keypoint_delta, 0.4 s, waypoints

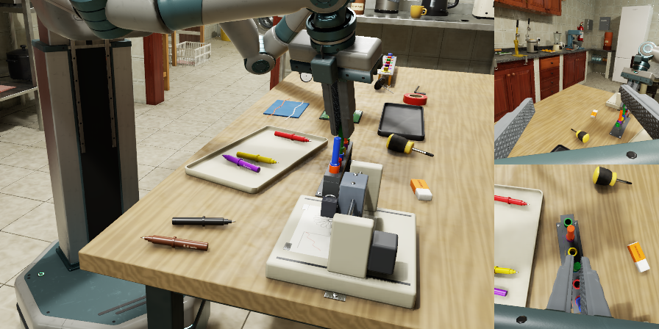R 167 249 772, 24 90 36, 83 0 -56, 10. L 290 51 1195, 25 7 -97, -95 -19 -26, 128. Camera 348, 1 38 92, 100 -3 0

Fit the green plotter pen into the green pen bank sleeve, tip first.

R502414506507500495492500505 L500500500500500501500500501
